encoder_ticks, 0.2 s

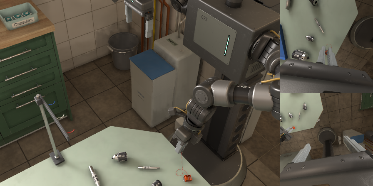R joints 152 6 -117 89 -76 62 165, 449 -90 457, 0 0 -100, 0 -100 0, 110. L joints 116 38 -123 123 -58 -4 88, 502 246 132, 24 -9 -97, -96 -14 -23, 9. Torso joints 749. Camera 1023 721 1098, -41 -58 -70, -81 58 0
3775,2117,715,3056,1180,2749,3921,110,3372,2486,651,3447,1384,2000,3049,9,749

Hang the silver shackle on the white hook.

3776,2115,712,3052,1179,2751,3917,110,3450,2575,668,3518,1381,1974,3086,6,748
